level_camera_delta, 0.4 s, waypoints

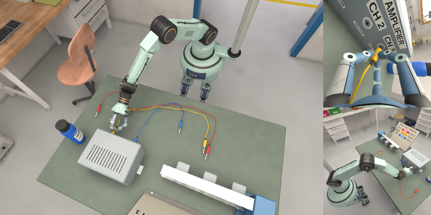R -323 930 400, -35 42 -84, -87 -47 12, 10, tips 0 -16 145, 9 5 144, -10 7 145. Base. Camera 1005, -6 87 49, 100 7 0

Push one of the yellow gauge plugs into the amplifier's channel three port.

R495503487500500500490t500514494i486492492m516489491 B501500500
